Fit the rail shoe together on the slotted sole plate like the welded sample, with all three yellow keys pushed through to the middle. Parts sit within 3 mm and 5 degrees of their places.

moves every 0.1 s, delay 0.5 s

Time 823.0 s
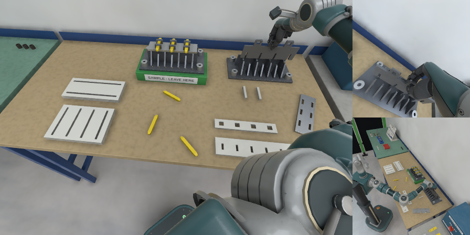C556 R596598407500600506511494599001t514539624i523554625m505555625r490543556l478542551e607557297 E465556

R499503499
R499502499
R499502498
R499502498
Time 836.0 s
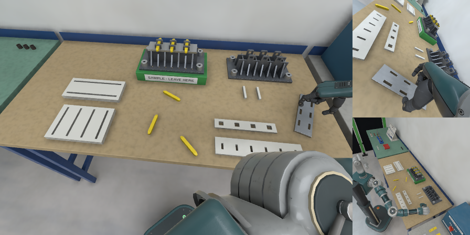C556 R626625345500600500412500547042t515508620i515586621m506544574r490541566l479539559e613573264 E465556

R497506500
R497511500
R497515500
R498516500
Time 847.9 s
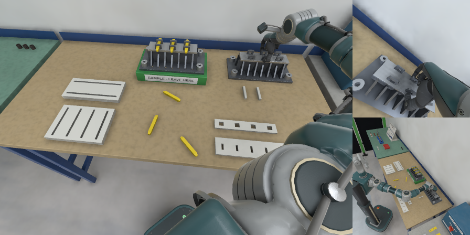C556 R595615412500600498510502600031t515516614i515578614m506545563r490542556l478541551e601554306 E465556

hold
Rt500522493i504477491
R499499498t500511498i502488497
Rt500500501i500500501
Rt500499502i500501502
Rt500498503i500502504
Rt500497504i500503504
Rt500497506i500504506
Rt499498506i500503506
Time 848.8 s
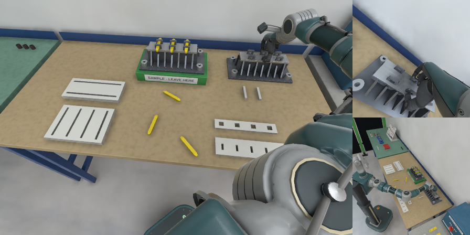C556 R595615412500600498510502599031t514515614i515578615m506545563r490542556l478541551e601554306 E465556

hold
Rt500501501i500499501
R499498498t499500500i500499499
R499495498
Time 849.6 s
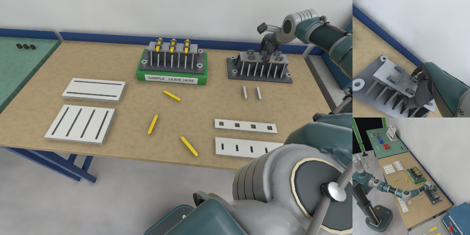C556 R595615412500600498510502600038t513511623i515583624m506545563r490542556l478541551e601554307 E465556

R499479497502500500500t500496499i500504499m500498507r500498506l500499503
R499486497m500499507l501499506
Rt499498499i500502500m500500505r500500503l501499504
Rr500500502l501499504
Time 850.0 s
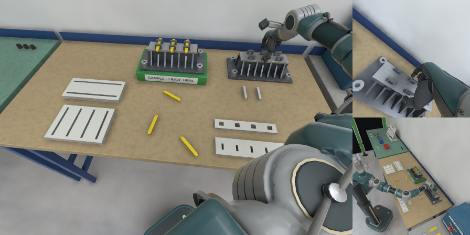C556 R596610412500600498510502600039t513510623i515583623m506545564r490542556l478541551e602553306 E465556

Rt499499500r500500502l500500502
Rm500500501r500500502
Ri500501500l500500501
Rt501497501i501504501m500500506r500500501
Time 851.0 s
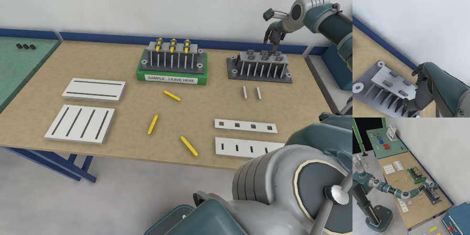C556 R595604412500600500510500600048t513504622i515591623m506543578r490540565l478539560e603553305 E465556

hold
Ri500501500
hold
hold
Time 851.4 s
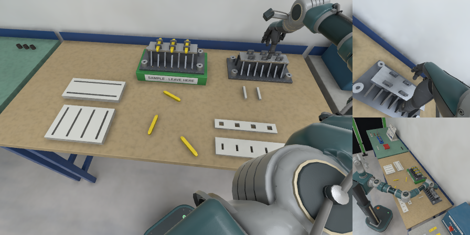C556 R595604412500600500510500600096t515489623i523603625m506597626r490540566l479539560e603553305 E465556

hold
hold
hold
hold
hold
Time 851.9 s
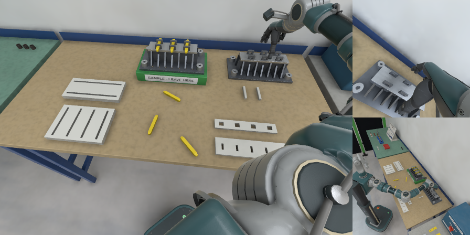C556 R595604412500600500510500600096t515488623i524606624m506606625r490540566l479539560e603553305 E465556

R497493498
R493488496
R484485491500502500500
R474486486500504500500
R462487482500506501500
R454490478500507501500
R450492476500507500500
R449493475500508500500t500501501i500499501m500499501
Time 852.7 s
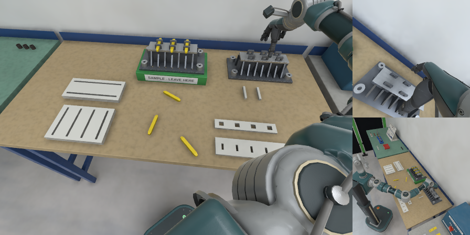C556 R593601411500600500511500599096t515488623i524606624m506606625r490540566l479539560e603553304 E465556

R448494476500508500500
R447496476499508501500t500504501i500496501m500496500
R447498476499507501500t500507502i500499500m500498500
R447501475499507501500t501518504i500496501m500494501r500501498l500500498
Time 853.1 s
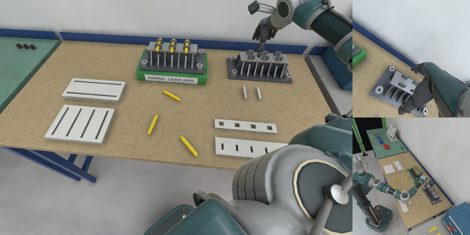C556 R576596403500600500520500598096t515488623i524606624m506606625r490540566l479539560e605553302 E465556

R448504475499508500500t500505500i500500499m500497500r500500501l501500500
R448506475499508500500t500503499i500498499m500493500r500500501
R451509477500507500500t500501498i501496498m500491499l500500501
R454510478500506501500t500502499m500489500
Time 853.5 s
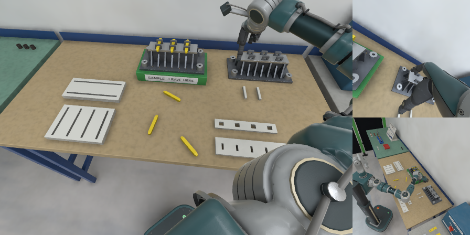C556 R556595393500600501531500595095t515491624i523600626m506603625r490540566l479539560e602552305 E465556

R459512480499506501500t500503500m500489500
R462512481499506500500t500506500i500495499m500494500
R464512482499506500500t500512500i500489500m500495500
R464512482500505500500t500511500i500487500m500493500
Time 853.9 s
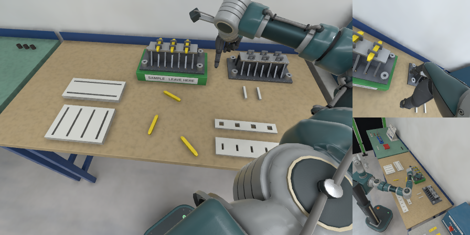C556 R536597383500600501541499591080t515500625i523594628m506596626r490540566l479539560e595551315 E465556

R465514482500505500500t500510500i500488500m500488500
R465517482499505500500t500510500i500489500m500488500
R466523483499505501500t500510500i500493500m500489500
R468528484500505501500t500510500i500495500m500494500e468492519
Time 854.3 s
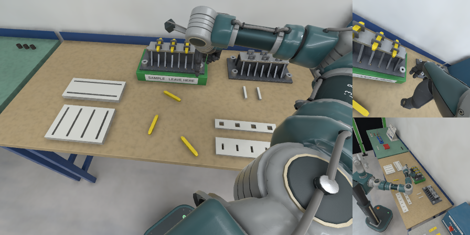C556 R520602376500600500549500587064t515507625i524587625m506586625r490540566l478539560e586552324 E465556

R476532487500504500500t500503500i500495500m500495500e472491515
R484529491t500504500i500495500
R493526493499501500500t500507498i499496499m500495498r500500499l501500499
R497517497t501518495i499492498m500491497r500500497l501500497
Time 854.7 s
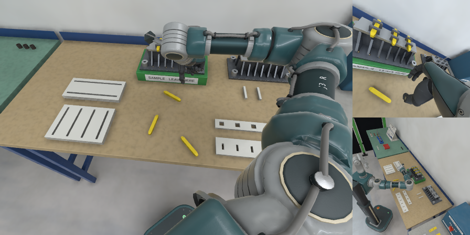C556 R506609370500600500555500584037t515520625i524572625m506572626r490540566l478539560e574555332 E465556

R499508498t500501500i500499500m500500501r500501500l501500500
Ri500502501m500503502r500500501l500500501
Rm500505501
Rt500496501
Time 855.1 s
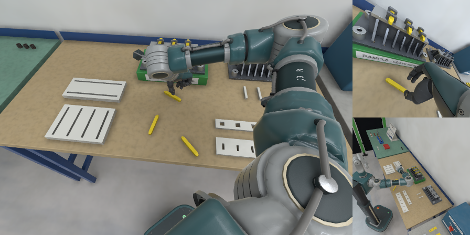C556 R500621366500600500558500581025t515527624i524567625m506566625r490540566l479539560e565554337 E465556

hold
Rt500499500
R500500499
R500500500
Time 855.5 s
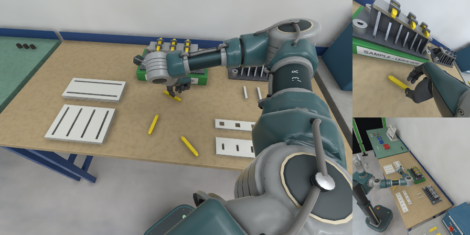C556 R499623366500600500558500581022t515529624i523566625m506566626r490540566l479539559e564555337 E465556

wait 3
R502505497500501500500
R504511496
R504515496500501500500
R502514497
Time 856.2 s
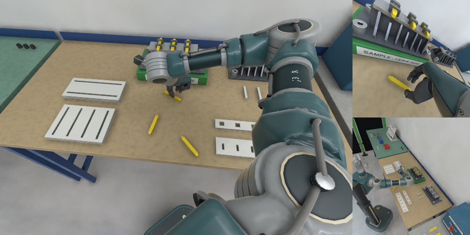C556 R499623366500600500558500581024t515527624i523567625m506567625r490540566l479539560e564555337 E465556

R501509498
R500503499
hold
hold
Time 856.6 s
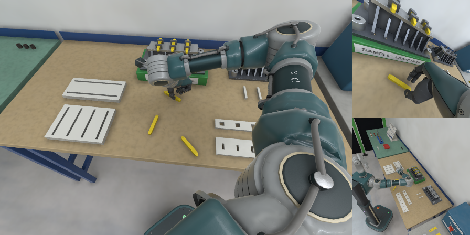C556 R500627365500600500559500581024t515527624i523567625m506567625r490540566l479539560e564556337 E465556

hold
R500501499
hold
R499502498
R499501498
R500501498
R500501499t500505500i501495500m500496500
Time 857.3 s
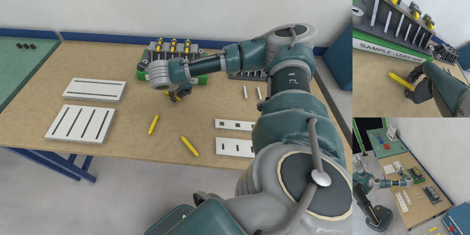C556 R501629365500600500559500581024t515527624i523567625m506567625r490540566l479539560e564557337 E465556

hold
Ri500495500m500496500
Rt500504500i500494500m500496500
Rt500504500i500494500m500496500
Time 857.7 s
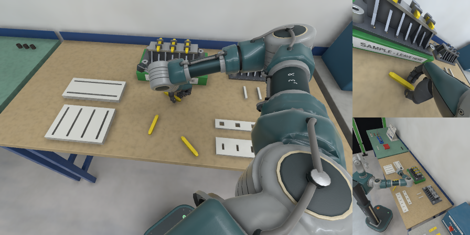C556 R500630365500600500559500581024t515527624i523567625m506567625r490540566l479539560e564558337 E465556

Rt500504500i500494500m500496500
Rt500504500i500493499m500496500
R500501498500500500500t500499500i499499499m500498500
Rt501509497i499495498m500497498r500500499l500500499
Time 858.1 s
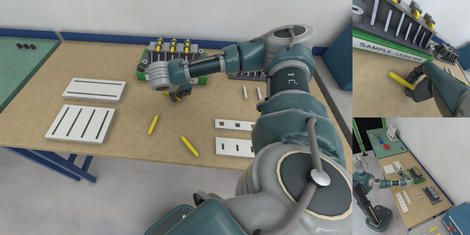C556 R500630366500600500559500581016t515532624i524562626m506563625r490540566l479539560e564558337 E465556

Rt502518494i498492497m500494497r500500497l500500497
R500500498t503525490i498488495m499491495l501500497
Rt502523491i497488496r500500497
Rm499490495r500500497l501501498
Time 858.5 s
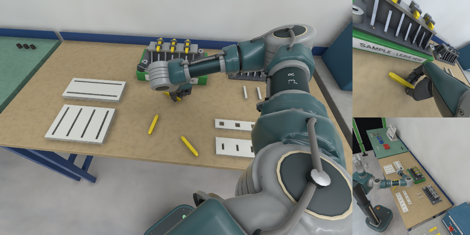C556 R500630366500600500559500581009t515534625i525557626m506559625r490540566l479539560e564558337 E465556

Rl500500498
Rm500490496r500500497l500500498
Ri498487495r500500497l500500498
hold
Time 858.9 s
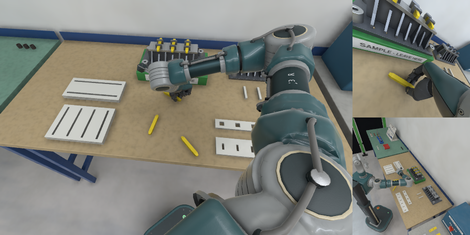C556 R501630365500600500559500581007t515536624i524557625m506558625r490540563l479539557e564558337 E465556

R500498499t503522491r500501498l500501498
R499494499
R500490499
R501487500i497488495m499490495r499501499l500501499
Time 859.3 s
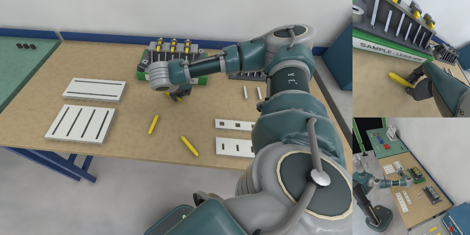C556 R501630365500600500559500581007t515536624i523557626m507558625r490540560l479540554e564558337 E465556

R501486501
R500490501
Rr500501499l500501499
hold
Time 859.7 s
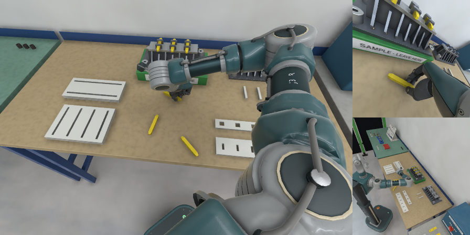C556 R501629365500600500559500581007t515536624i524557626m507558625r490541558l479540552e564557336 E465556

hold
R501493499
R503486499500501500500
R510478500501503500500
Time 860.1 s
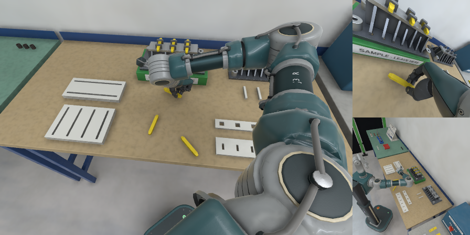C556 R501625366500600500559500581007t515536624i523557626m507558625r490542557l478542551e565556336 E465556

R519475501501506500500
R531474504501509500500
R541475505501512500500
R549478506501514500500
R551481506501514500500
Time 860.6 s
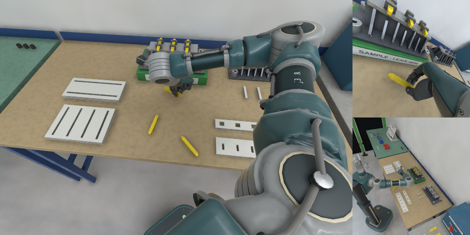C556 R502622366500600500560500580007t515536624i523557626m507558625r490542556l478542551e567555335 E465556

R552483506501515499500
R552483507501515499500
R553485507501515499500
R554487507502515500500
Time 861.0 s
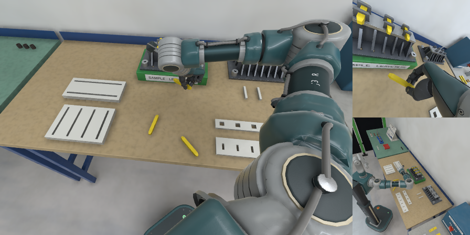C556 R515612368499600501570499571007t515536624i523557626m507558625r490542556l478542551e579552329 E465556

R555490506502515500500
R555492506502516499500
R554496507501516499500
R554498507501515499500
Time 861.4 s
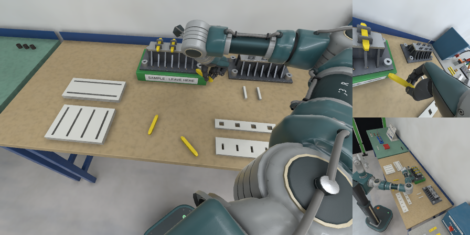C556 R536606371500600502583499555007t515536624i523557626m507558625r490542556l478542551e591552320 E465556

R554500507502515499500
R555502506502515499500e510503485
R554505506502516499500
R554506506501515499500
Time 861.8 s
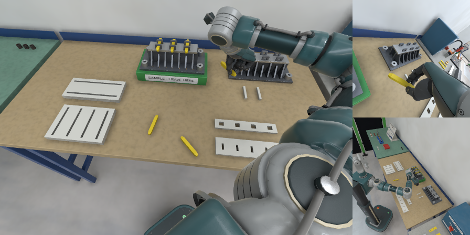C556 R558602375501600504593498536007t515536624i523557626m507558625r490542556l478542551e599552310 E465556

R552506506501515499500
R550506505502514499500
R543507504502512498500
R534507503501510498500
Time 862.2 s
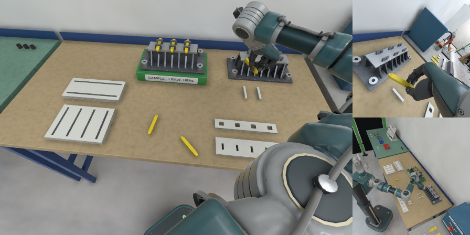C556 R580603378502600505599498515007t515536624i523557626m507558625r490542556l478542551e603552304 E465556

R521508502501507499500
R511509501
R505506499
hold
